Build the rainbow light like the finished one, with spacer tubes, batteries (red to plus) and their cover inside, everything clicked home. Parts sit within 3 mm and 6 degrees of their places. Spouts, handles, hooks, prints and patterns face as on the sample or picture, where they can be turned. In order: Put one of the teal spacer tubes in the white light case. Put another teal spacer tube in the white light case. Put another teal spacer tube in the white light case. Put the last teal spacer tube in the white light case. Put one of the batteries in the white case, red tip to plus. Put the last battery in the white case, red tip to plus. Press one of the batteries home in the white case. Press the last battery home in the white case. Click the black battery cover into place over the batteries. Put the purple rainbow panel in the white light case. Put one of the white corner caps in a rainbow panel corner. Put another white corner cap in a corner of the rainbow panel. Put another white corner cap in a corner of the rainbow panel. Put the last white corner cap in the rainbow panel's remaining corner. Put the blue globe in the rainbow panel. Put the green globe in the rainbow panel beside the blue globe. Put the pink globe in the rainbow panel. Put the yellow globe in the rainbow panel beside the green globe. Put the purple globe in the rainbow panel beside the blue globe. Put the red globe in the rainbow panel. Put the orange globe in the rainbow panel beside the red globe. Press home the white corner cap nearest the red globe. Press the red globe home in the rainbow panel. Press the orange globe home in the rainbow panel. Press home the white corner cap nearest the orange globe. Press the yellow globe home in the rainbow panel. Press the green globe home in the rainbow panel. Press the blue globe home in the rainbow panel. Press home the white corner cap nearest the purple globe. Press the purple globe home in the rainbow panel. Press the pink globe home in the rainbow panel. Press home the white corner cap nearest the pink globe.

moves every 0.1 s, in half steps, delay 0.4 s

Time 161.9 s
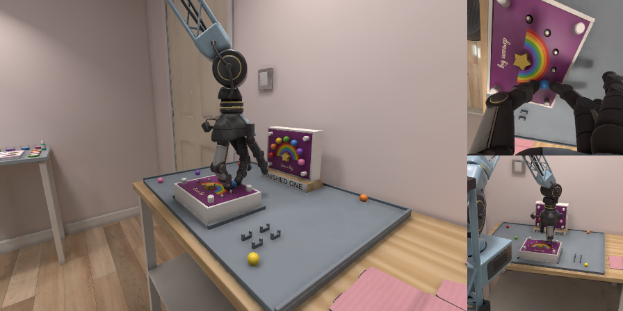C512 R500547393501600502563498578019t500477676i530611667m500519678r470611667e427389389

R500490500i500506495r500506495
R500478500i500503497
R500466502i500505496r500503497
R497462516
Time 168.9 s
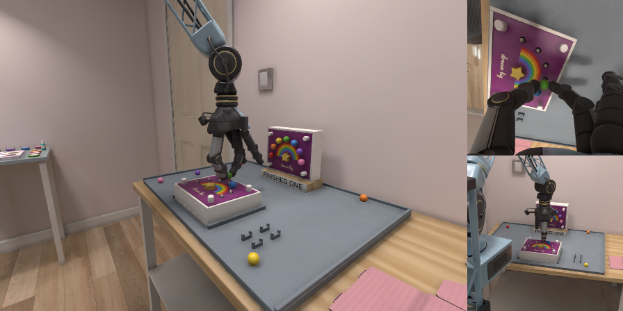C512 R496544401501600502563498578014t500478677i530611668m500516678r470617663e422386392

R502504500
R502510500
R502514500
R500516500
R500512500
R500510502t500505498i500501499m500494498r500499501
hold
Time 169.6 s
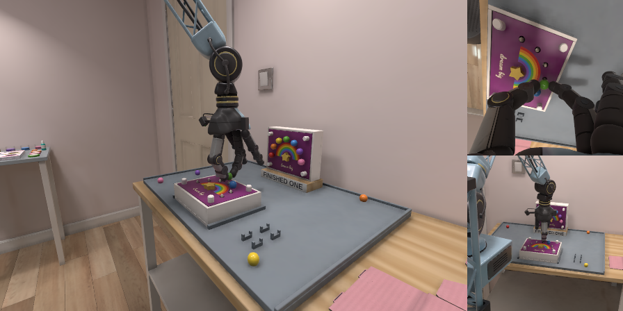C512 R497545401501600502563498578014t500478677i530611668m500516678r470617663e423387393

R500504500
Ri500499500
hold
hold
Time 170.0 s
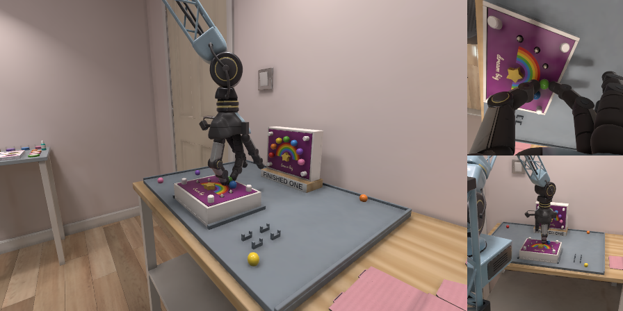C512 R497547401501600502563498578014t500479676i530611668m500516678r470617664e424389393

Rt500502499m500497499
Rt500500501i500501500m500499500
Rt500499500m500501500
hold
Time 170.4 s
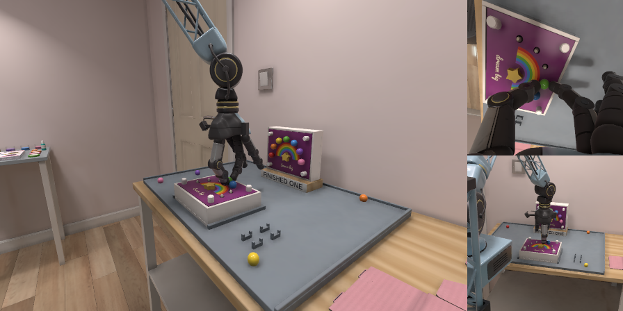C512 R497547401501600502563498578014t500479676i530610668m500516678r470617664e424389393

Rt500499500m500501500
Rt500498500m500501500
R500500500t500494500i500501499m500505500r500501500
Rt500493499i500507495m500508499r500504497
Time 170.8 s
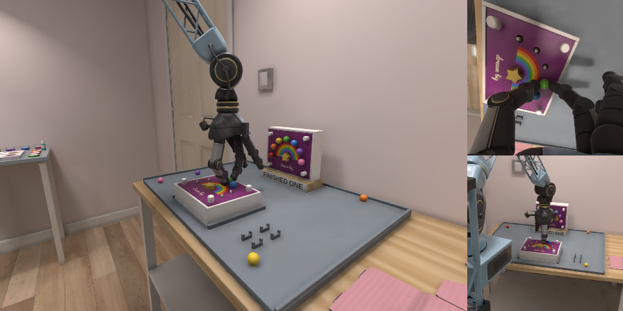C512 R497547401501600502563498578016t500478676i530611667m500517679r470617664e424389393

Rt500496500i500510492m500505500r500506495
Rt500499500i500510492m500502500r500505496
R500496500t500502500i500507494r500505496
R500488500r500504496e490496506
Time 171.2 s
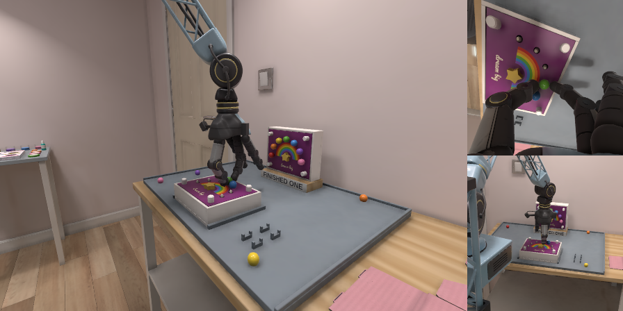C512 R497548401501600502563498578025t500474676i530613666m500522678r470616664e424389393

R493480503500502500500
R481474510500504500500i500501499r500504496
R465474521500510500500i500501499
R444480533500516500500
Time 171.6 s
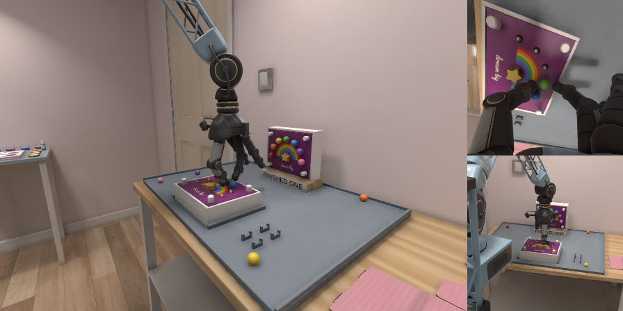C512 R497547401501600502563498578028t500473676i530623659m500524678r470621660e424389393

R422488547500524500500
R406494555500528500500
R399498560500530500500
R394502563498530502500e420486556
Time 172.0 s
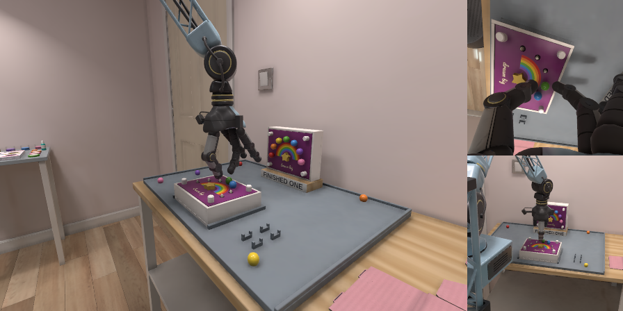C512 R490542405501600502568498573027t500474676i530624657m500524678r470621660e417384396

R394506565500532502500e418492558
R393512567500532500500e419496554
R395516561500532500500
R397520560500530502500
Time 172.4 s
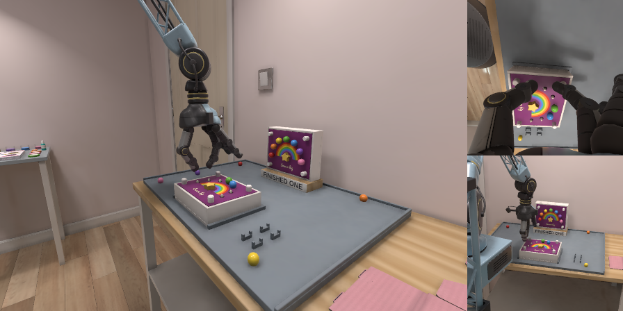C512 R470541416502600501582498558027t500474676i530624657m500524678r470621660e402379405

R406524555500528502500
R422528547500522500500
R439530534500518500500
R458530522500512500500
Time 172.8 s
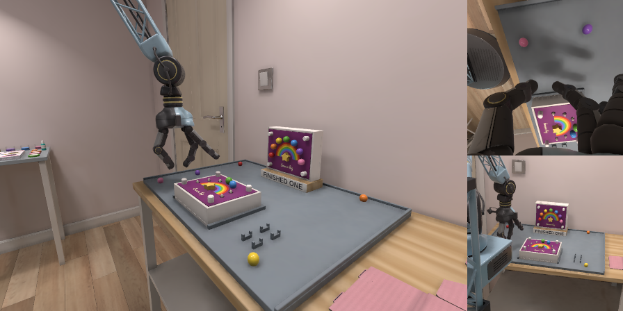C512 R449544429502600501593498538027t500474676i530624657m500524678r470621660e387379415

R477526513
R490518508502502500500
R497510503
hold
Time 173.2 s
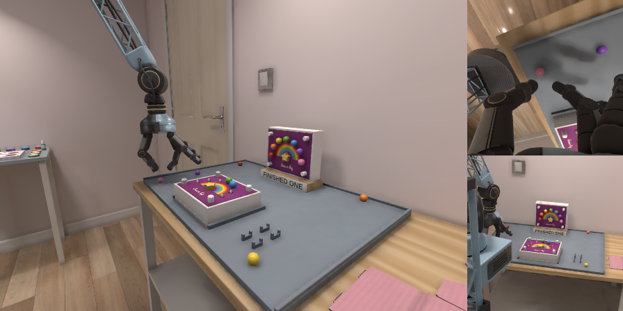C512 R436550436502600500597498525027t500474676i530624657m500524678r470621660e379381420

hold
hold
hold
hold
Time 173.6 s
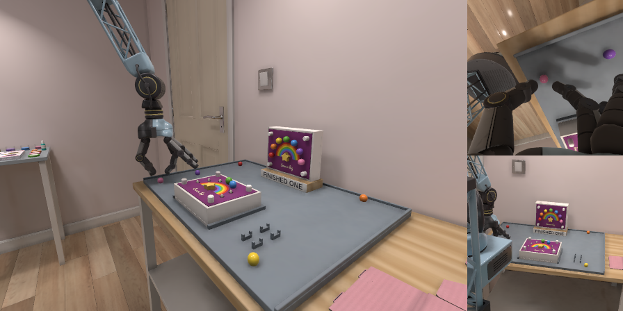C512 R434553438502600501597498524027t500474676i530624657m500524678r470621660e379383422

R498506498e496508507
R499514496e500512510
R498524498e510518508
R500528500e517518506
R500526500e517518506
R498520500e513512505
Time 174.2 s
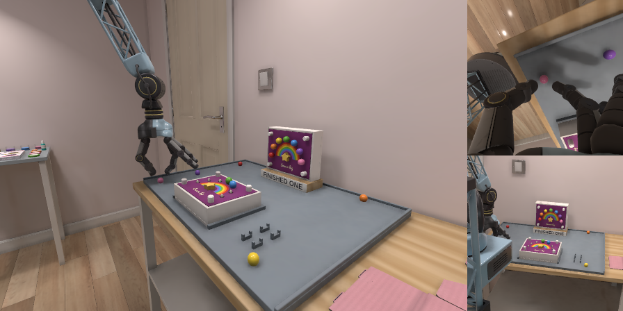C512 R434554438502600501597498524027t500474676i530624657m500524678r470621660e379384423

R500510498e508508502
R500504498e504504501
Re502502500
hold
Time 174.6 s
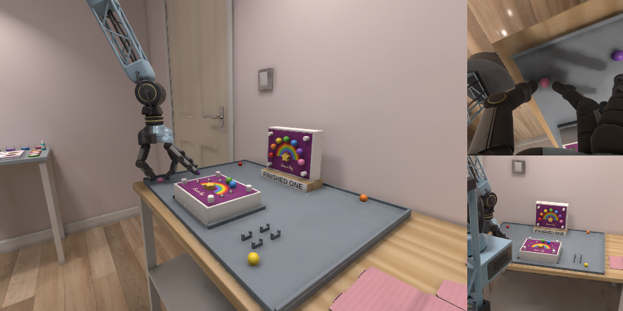C512 R434559438502600501597498524027t500474676i530624657m500524678r470621660e382388424

hold
Rt500501500m500497500r500503497
Rt500505500m500494500
hold
